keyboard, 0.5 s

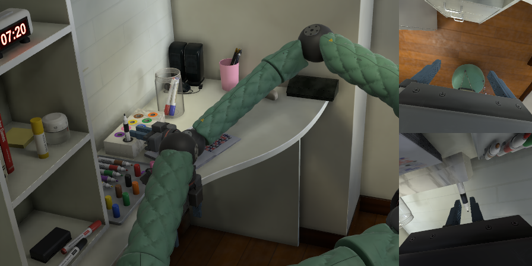R -261 923 1691, -83 5 55, -55 -3 -83, 21. L -93 903 1169, 0 100 0, 45 0 90, 110. Base. Camera 1768, -3 49 87, 100 7 0

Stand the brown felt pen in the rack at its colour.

R> a22 f16 s34 k15 e10 l25 L> s1 B 0 0 -0.1
